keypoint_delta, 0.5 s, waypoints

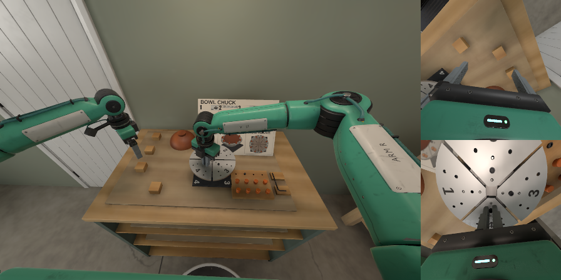R -19 491 400, 0 100 0, 82 0 -57, 8. L -323 418 417, 0 100 -1, -69 0 72, 104. Base. Camera 604, 0 66 75, 100 0 0

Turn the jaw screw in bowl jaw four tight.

R501500500519500526477500472 L500501499501499501499499500 B500500500
